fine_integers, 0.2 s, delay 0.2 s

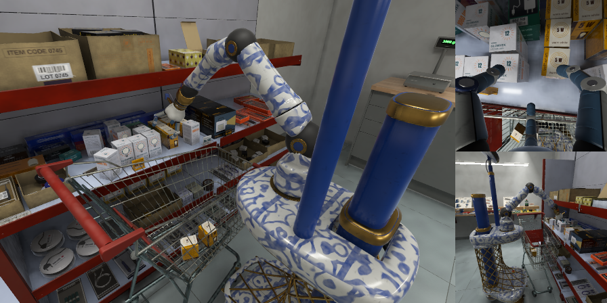R 705 82 937, 53 18 -83, -38 -82 -42, 95, tips 0 -56 147, 48 28 147, -47 27 147. Base. Camera -211 607 1413, 60 -62 -50, -70 -71 5
70494,8222,93680,-26355,7070,-6974,9477,0,-5630,14659,4777,2754,14676,-4744,2725,14656,0,0,0

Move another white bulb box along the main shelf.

67237,-1417,95360,-26887,5995,-8326,9475,0,-5616,14660,4775,2810,14672,-4773,2752,14655,10,-11,2
